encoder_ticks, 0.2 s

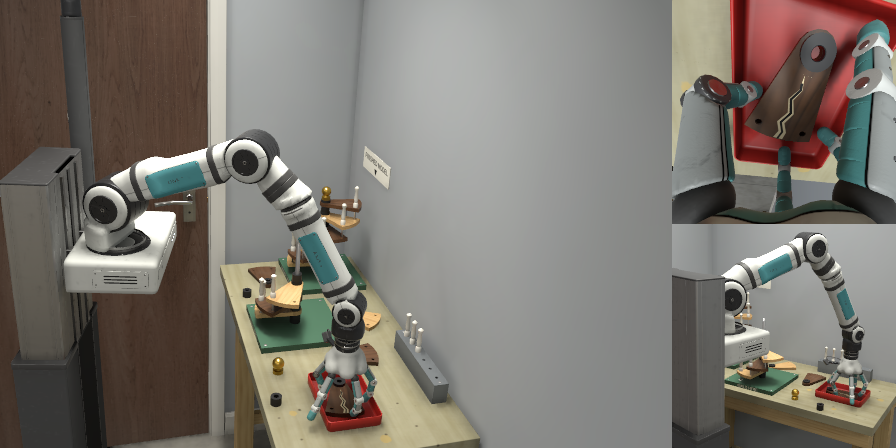R joints 16 59 91 2 30 13, 605 -151 14, 1 2 -100, 86 -51 0, 87, tips 0 -51 146, 103 -33 138, 31 42 146, -29 41 146, -103 -33 138. Torso joints 799. Base. Camera 409 -1472 1017, 10 92 -38, 99 -8 7
2231,2719,3079,2074,2386,2191,87,0,-51,146,103,-33,138,31,42,146,-29,41,146,-103,-33,138,799,0,0,2048

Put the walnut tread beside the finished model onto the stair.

2224,2668,3119,2073,2399,2162,99,0,-58,146,110,-35,132,35,48,146,-34,47,146,-106,-34,135,799,0,0,2048
